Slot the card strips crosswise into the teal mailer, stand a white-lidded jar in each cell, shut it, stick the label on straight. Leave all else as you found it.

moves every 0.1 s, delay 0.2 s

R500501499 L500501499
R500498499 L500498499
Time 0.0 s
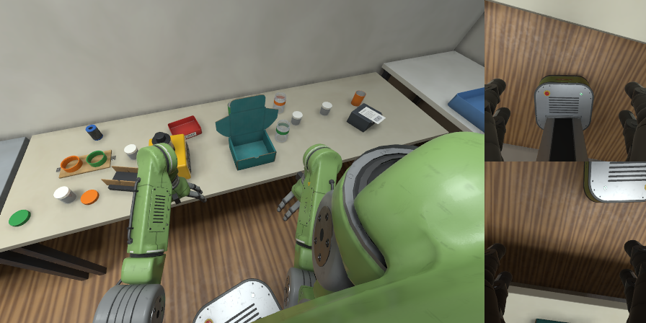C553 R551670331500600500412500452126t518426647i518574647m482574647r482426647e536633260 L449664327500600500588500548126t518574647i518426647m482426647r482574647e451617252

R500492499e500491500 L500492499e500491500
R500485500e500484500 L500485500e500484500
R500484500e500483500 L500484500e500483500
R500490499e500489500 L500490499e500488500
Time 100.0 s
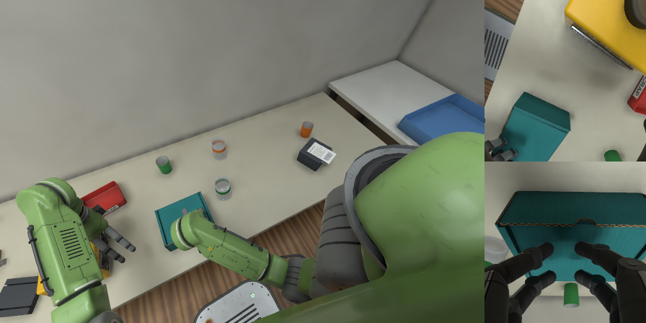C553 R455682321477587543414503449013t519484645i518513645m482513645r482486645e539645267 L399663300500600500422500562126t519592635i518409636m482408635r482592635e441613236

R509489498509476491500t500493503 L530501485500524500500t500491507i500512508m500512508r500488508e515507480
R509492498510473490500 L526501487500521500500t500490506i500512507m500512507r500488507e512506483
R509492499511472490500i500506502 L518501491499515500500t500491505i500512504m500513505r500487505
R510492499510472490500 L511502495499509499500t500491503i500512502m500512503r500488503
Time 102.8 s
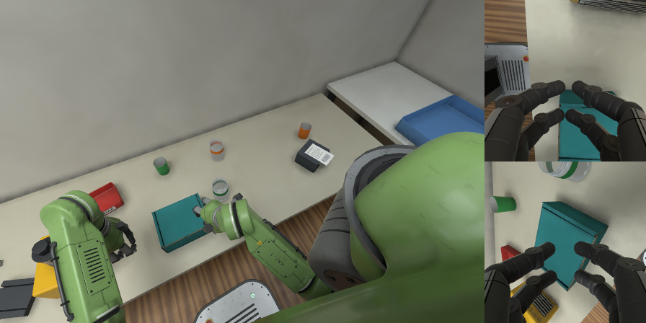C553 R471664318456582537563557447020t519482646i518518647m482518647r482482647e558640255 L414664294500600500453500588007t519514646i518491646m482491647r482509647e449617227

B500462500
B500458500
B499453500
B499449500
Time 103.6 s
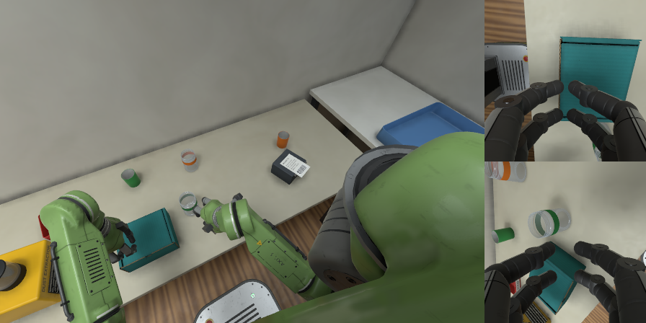C553 R471664318456582537563557447020t519482646i518518647m482518647r482482647e558640255 L413664294500600500453500588004t519510647i518490647m482490647r482510647e448617227

B499434500
B499432500
B499431500
B499431500
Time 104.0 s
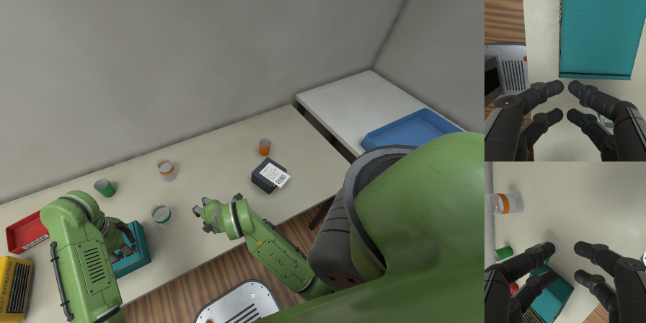C553 R471664318456582537563557447020t519482646i518518647m482518647r482482647e558640254 L413664294500600500453500588004t519510647i518490647m482490647r482510647e448617227

B499431500
L500501499 B499430500
B498431500
B498433500
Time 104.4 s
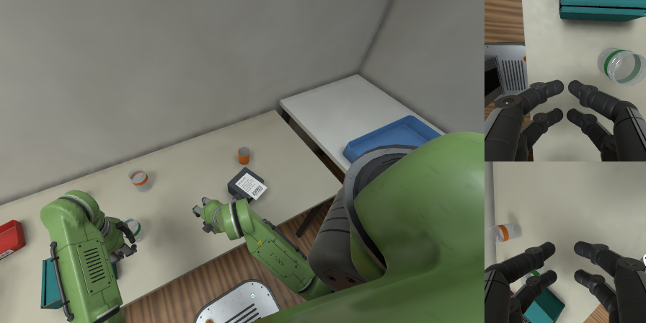C553 R471664318456582537563557447020t519482646i518518647m482518647r482482647e558640254 L414664294500600500453500588004t519510647i518490647m482490647r482510647e448617227

B499435500
B499436500
B499440500
B499443500
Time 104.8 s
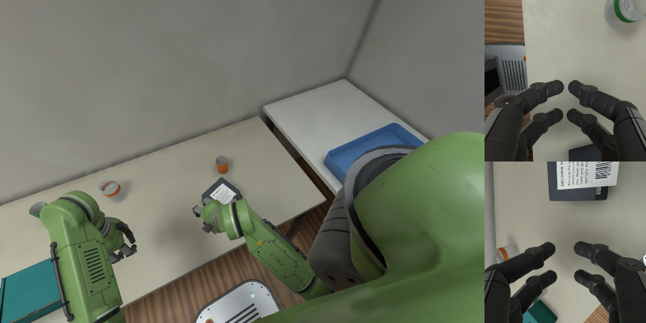C553 R471664318456582537562557447020t519482646i518518647m482518647r482482647e557640254 L413664294500600500453500588004t519510647i518490647m482490647r482510647e448617227

B499447500
B499450500
B499455500
B500460500
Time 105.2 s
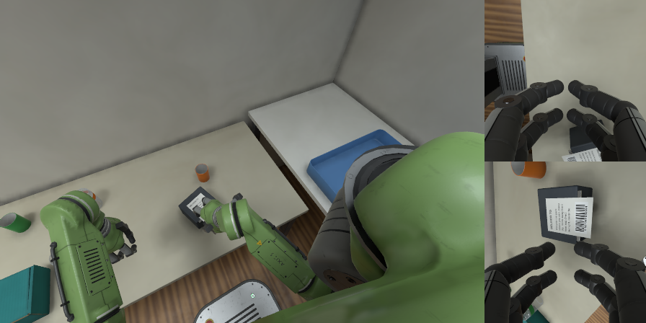C553 R471664318456582537562557447020t519482646i518518647m482518647r482482647e557640254 L413664294500600500453500588004t519510647i518490647m482490647r482510647e448617227

B500465500
B500470500
B499476500
B499482500
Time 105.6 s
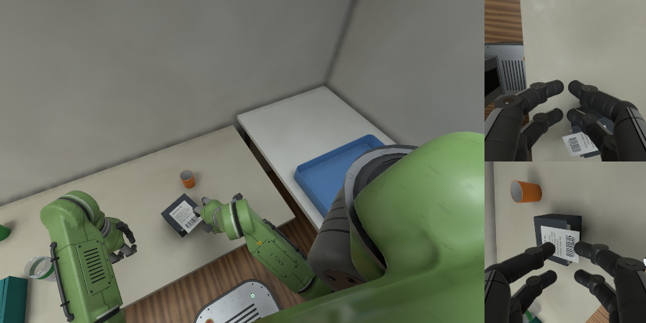C553 R471664318456582537562557447020t519482646i518518647m482518647r482482647e557640254 L413664293500600500453500588004t519510647i518490647m482490647r482510647e448617226

B500487500
B500493500
hold
hold
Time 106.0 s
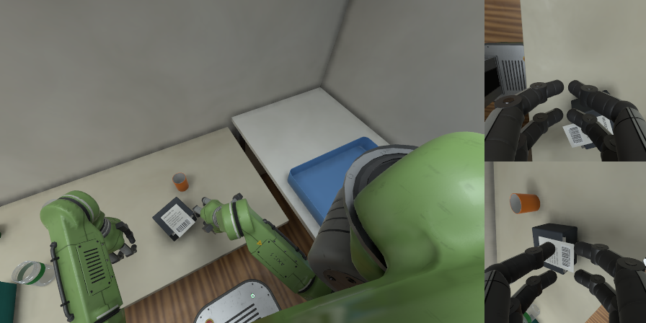C553 R471664318456582537562557447020t519482646i518518647m482518647r482482647e557640254 L413664294500600500453500588004t519510647i518490647m482490647r482510647e447617227

hold
hold
hold
R495508495503500504500
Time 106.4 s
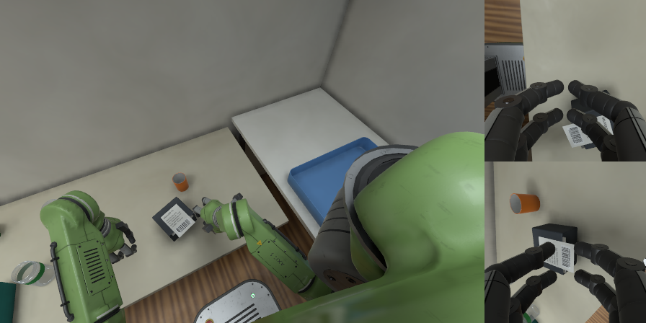C553 R471664318456582537563557447020t519482646i518518647m482518647r482482647e558640255 L413664294500600500453500588004t519510647i518490647m482490647r482510647e448617227

R488516489507501508500
R481525482511501512500
R476531478514501516500
R478528478513500515500
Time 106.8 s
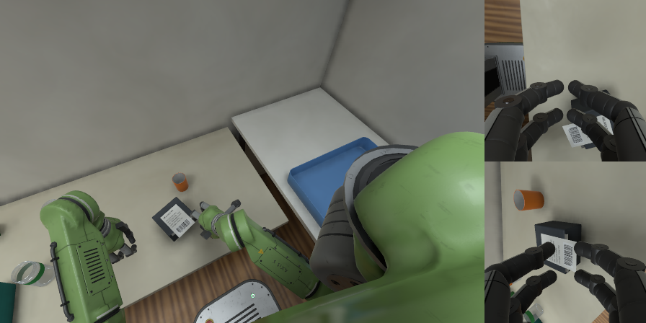C553 R466669315450574545556567452020t519482646i518518647m482518647r482482647e566639255 L413664294500600500453500588004t519510647i518490647m482490647r482510647e448617227

R483520483509499512500
R490511490505499507500
hold
hold
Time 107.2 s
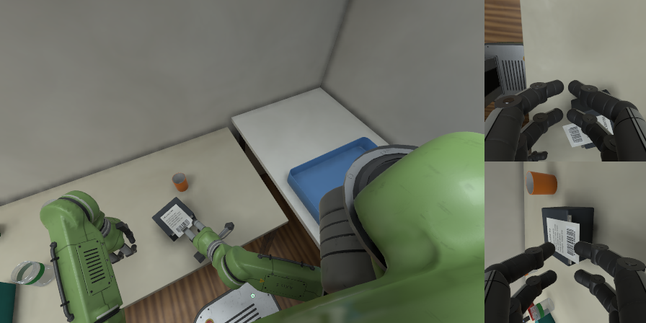C553 R459677308439558554543582462020t519482646i518518647m482518647r482482647e573638262 L413664294500600500453500588004t519510647i518490647m482490647r482510647e448617227

hold
R500506501503500504500t500503500i500497500m500497500r500503500
R499512502507500508500t500503499i500495498m500495498r500505498
R498519503511500512500t500508497i500487495m500487495r500513495
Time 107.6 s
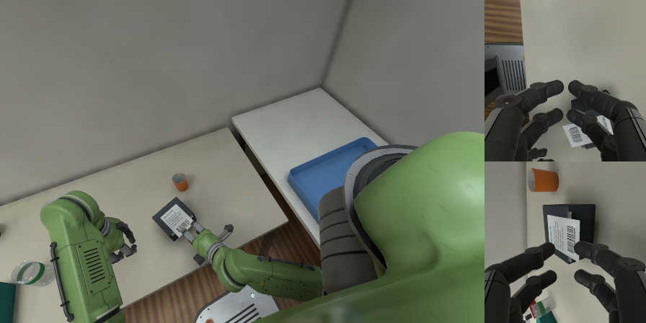C553 R458678309437555555541584464019t519482646i518517647m482518647r482482647e574638263 L413664294500600500453500588004t519510647i518490647m482490647r482510647e448617227

R497523503513500515500t500501499i500497499m500497499r500502499
R497526502514500517500t500505499i500493498m500493498r500507498
R496526502515500517500t500496502i500505503m500505503r500494503
R494520503512499515500t500501500i500499500m500498500r500502500
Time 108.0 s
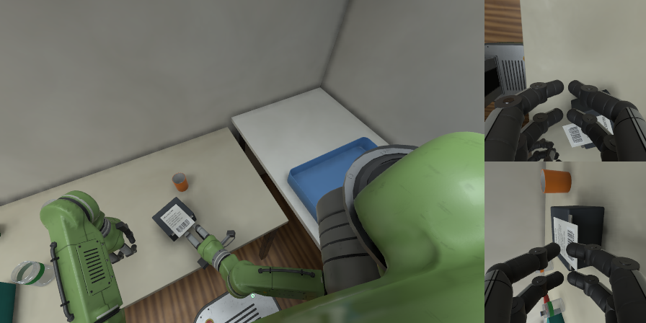C553 R457686310429531563523595480007t519487645i518510644m482510644r482489644e573639265 L413664294500600500453500588004t519510647i518490647m482490647r482510647e448617227

R492512504508499511500t500497501i500506502m500506502r500495502
R491507506t500499501m500504501
R490504508501500502500
R489503510
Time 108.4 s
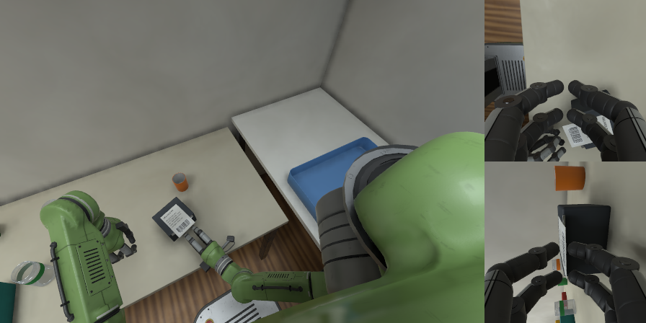C553 R454692312425511565508599493011t519486646i518513646m482513646r482487646e564642266 L413664294500600500453500588004t519510647i518490647m482490647r482510647e448617227

R489502510
R491501508
hold
hold
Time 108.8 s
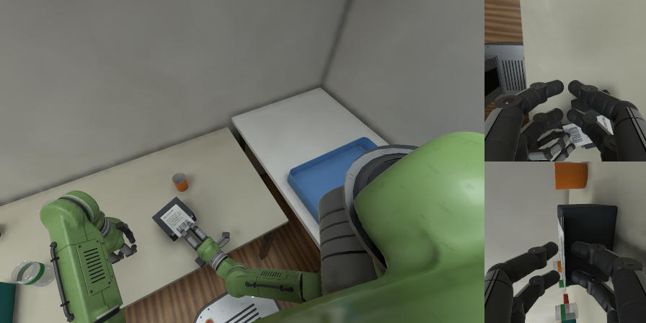C553 R449693316425510565508599493013t519485647i518515646m482515646r482486646e560644264 L413664294500600500453500588004t519510647i518490647m482490647r482510647e448617227

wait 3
Rt500503500i500498500m500498500r500502500
Rt500505500i500496500m500496500r500504500
Rt500505500m500495500
Rt500505500i500496500m500495500r500504500
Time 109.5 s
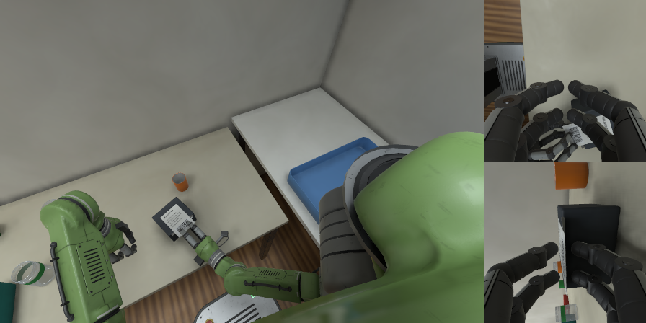C553 R449693316425511565508599493011t519487647i518514646m482514646r482486646e559644264 L413664294500600500453500588004t519510647i518490647m482490647r482510647e448617227

Rt500505500i500496500m500495500r500504500
Rt500505500i500496500m500495500r500504500
R500500500t500501500i500496500m500495500r500504500
R501492499i500495500r500504500
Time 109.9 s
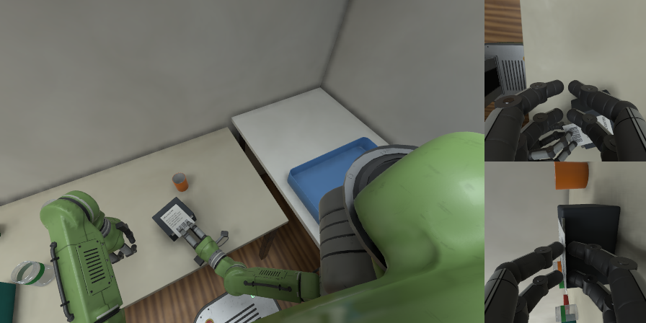C553 R449692316425511565508599493001t519492647i518509646m482508647r482491646e559644264 L413664294500600500453500588004t519510647i518490647m482490647r482510647e448617227

R503483498t500505498i500496498m500495498r500504498
R504477496t500511495i500489494m500488493r500511494
R507472495t500515492i500483490m500481489r500517490
R513465497499504499500i500482490r500518490
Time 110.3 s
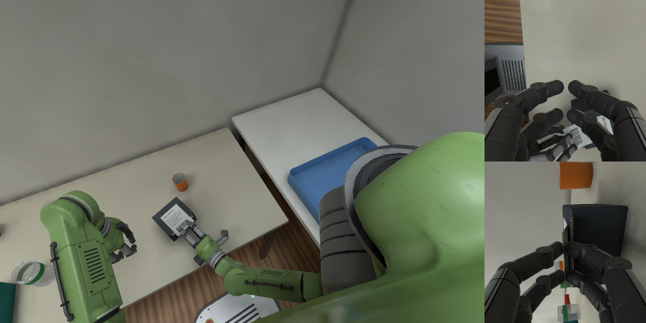C553 R450688316425511565508599492000t519494647i518507647m482506647r482493646e564642264 L413664294500600500453500588004t519510647i518490647m482490647r482510647e448617227

R521460502497509498500r500517491
R528463512493517495500t500512494
R532469520491523492500
R528479519491521492500
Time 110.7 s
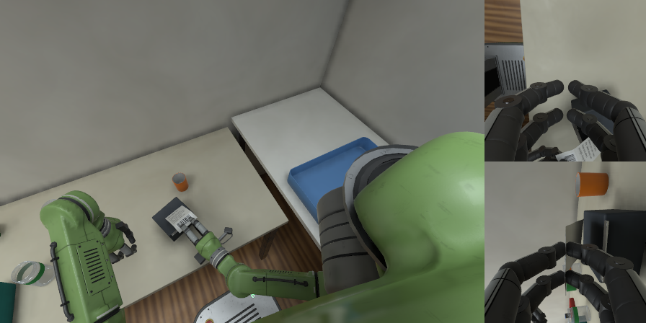C553 R457672316432515571510599488000t519496646i518507646m482505646r482494645e573639265 L413664294500600500453500588004t519510647i518490647m482490647r482510647e448617227

R520487514493516494500
R511494508496509497500
hold
hold
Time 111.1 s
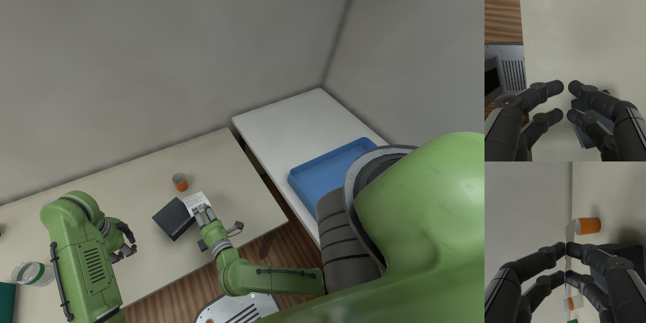C553 R468664323454531583514595473000t519496646i518507646m482505646r482494645e573638265 L413664294500600500453500588004t519510647i518490647m482490647r482510647e448617227

R500501500501501500500
hold
hold
hold
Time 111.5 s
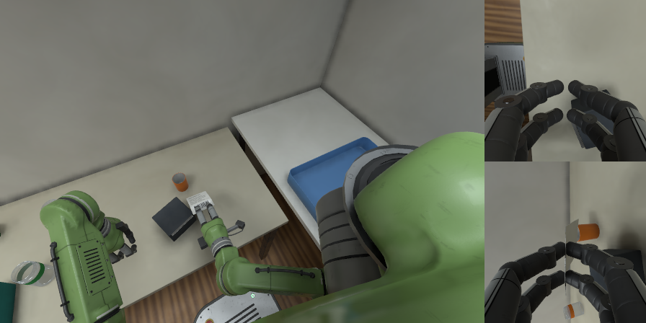C553 R468664324456531584514595473000t519496646i518507646m482505646r482494645e573639265 L413664294500600500453500588004t519510647i518490647m482490647r482510647e448617227

B500503500
B500509500
B500515500
B501522500
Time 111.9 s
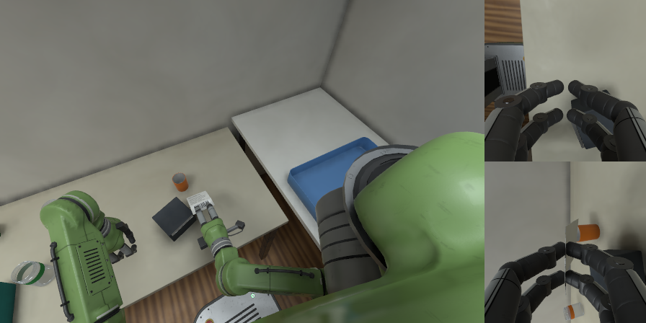C553 R468664324456531584514595473000t519496646i518507646m482505646r482494645e571639265 L413664293500600500453500588004t519510647i518490647m482490647r482510647e447617226

B501528500
B501533501
B500538501
B501544500
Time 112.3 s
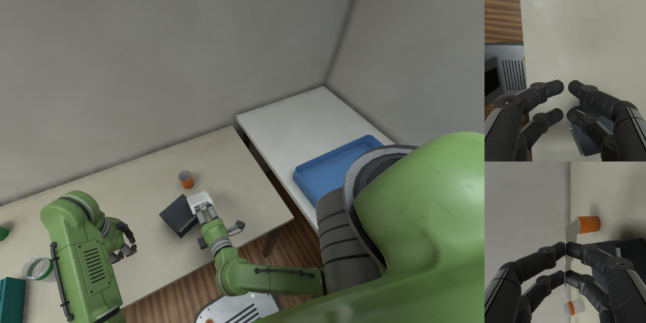C553 R468664324456531584514595473000t519496646i518507646m482505646r482494645e571639264 L413664293500600500453500588004t519510647i518490647m482490647r482510647e446617226

B501549500
B501553501
B501556501
B501560500
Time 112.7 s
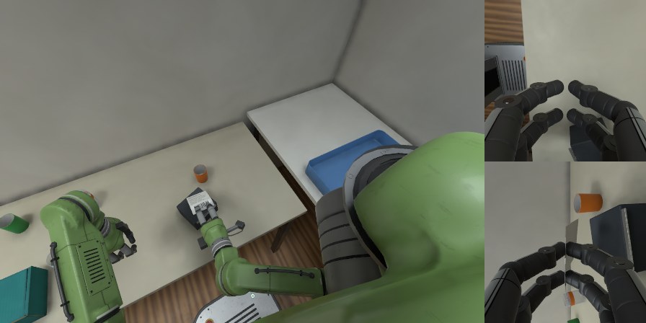C553 R468664324456531584514595473000t519496646i518507646m482505646r482494645e570639264 L413664294500600500453500588004t519510647i518490647m482490647r482510647e445617225

B501563500
B501565501
B502568501
B502569501
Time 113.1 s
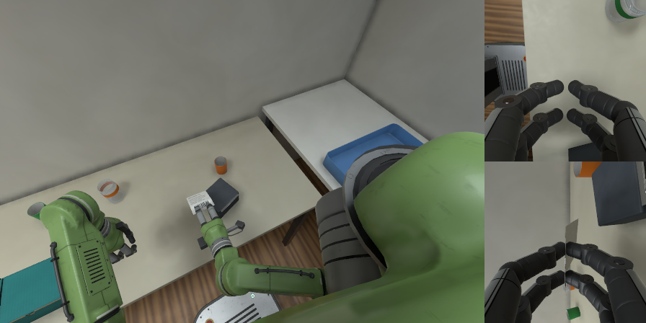C553 R468664324456531584514595473000t519496646i518507646m482505646r482494645e569639264 L413664294500600500453500588004t519510647i518490647m482490647r482510647e445617225

B501569500
B501570501
B501570501
B502569501
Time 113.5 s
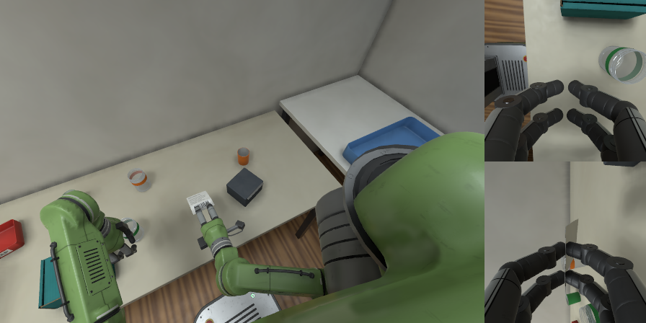C553 R468664324456531584514595473000t519496646i518507646m482505646r482494645e569639264 L413664294500600500453500588004t519510647i518490647m482490647r482510647e445617225

B502567500
B501564500
Rt500511495i500481490m500482490 B501561501
B501558501
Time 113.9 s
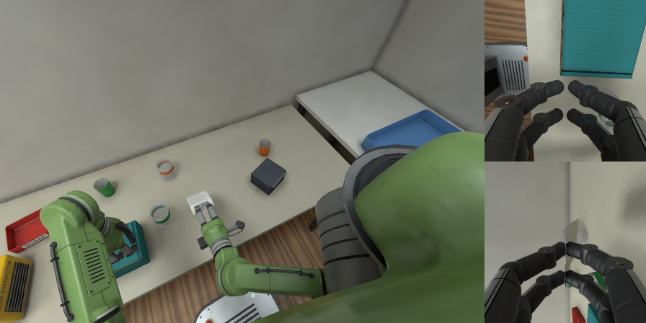C553 R469664324456531584514595473000t519496646i518507646m482505646r482494645e570639264 L414664294500600500453500588004t519510647i518490647m482490647r482510647e445617225

B501555501
B501551500
B501547500
B501541500
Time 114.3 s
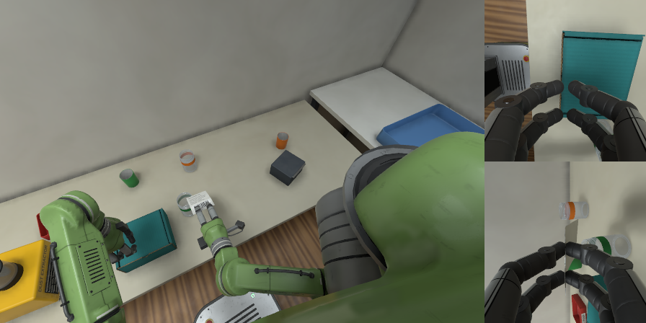C553 R469664324456531584514595473000t519495646i518506646m482505646r482494645e570639264 L414664294500600500453500588004t519510647i518490647m482490647r482510647e446617226

B501536501
B501530501
B500525500
B500518500
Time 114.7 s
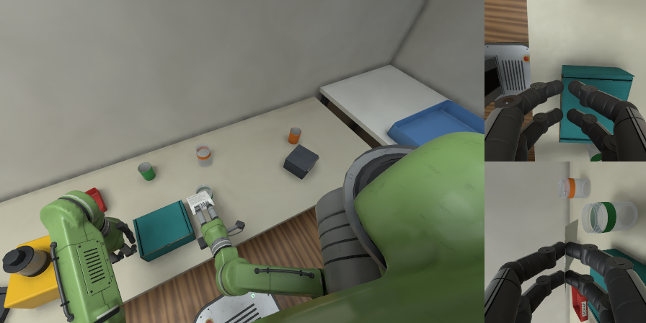C553 R469664324456531584514595473000t519495646i518506646m482505646r482494645e572639265 L414664294500600500453500588004t519510647i518490647m482490647r482510647e447617226

B500512500
B500506500
hold
hold
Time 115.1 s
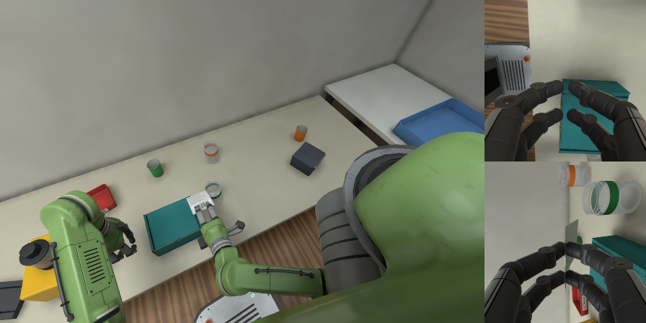C553 R469664324456531584514595473000t519495646i518506646m482505646r482494645e573639266 L414664294500600500453500588004t519510647i518490647m482490647r482510647e448617227

hold
hold
hold
R491504497 L497504507
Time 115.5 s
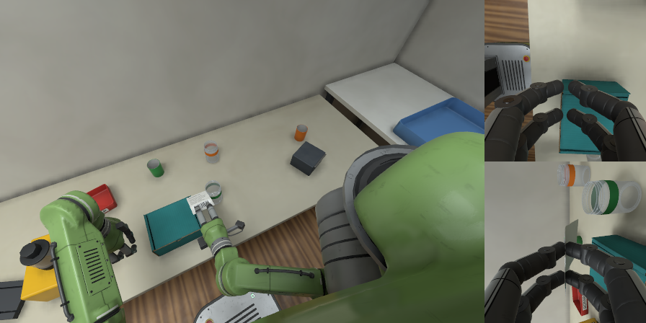C553 R468664324456531584514595473000t519495646i518506646m482505646r482494645e572639265 L413664294500600500453500588004t519510647i518490647m482490647r482510647e448617227

R481508495 L495508517
R468513492500501500500 L491513529500501500500
R457517490 L487516538
R451518488 L485518542500501500500
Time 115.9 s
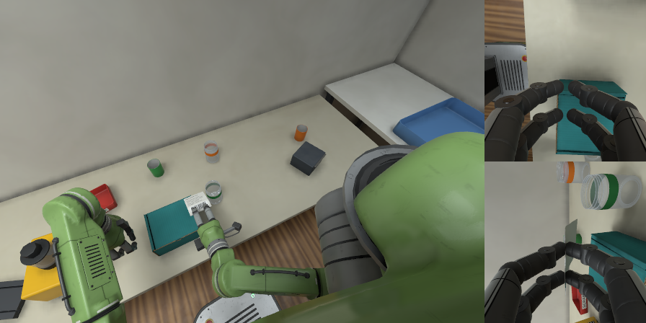C553 R463666323456530584514595473000t519495646i518506646m482505646r482494645e565642268 L412666299500600500453500589004t519510647i518490647m482490647r482510647e445619233

R453518488499501499500 L486518541501501500500
R463514489 L490514533
R476510492 L494509522
R489505496 L497504511
